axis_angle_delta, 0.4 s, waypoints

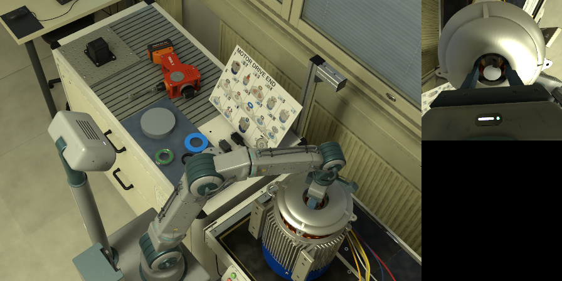R 505 -219 401, 0 0 -100, -92 -39 1, 61. Base. Camera -273 -620 1798, 38 45 -81, 78 -63 2

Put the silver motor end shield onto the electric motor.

position: -0.1 0.1 -4.2; gripper: 7.5
base: 0.0 0.0 0.0
